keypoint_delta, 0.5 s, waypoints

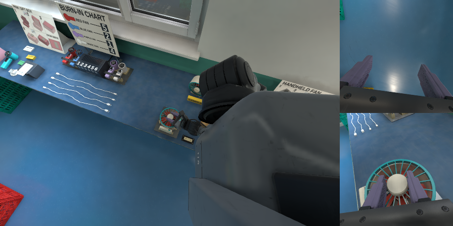R 5 811 290, -66 53 54, 63 0 77, 42. L -192 817 -402, -13 99 3, 50 4 86, 94. Base. Head -86 69. Camera 925, 0 93 36, 100 0 0

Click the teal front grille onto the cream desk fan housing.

R500517500506500508494500493 L500500500 B500500500
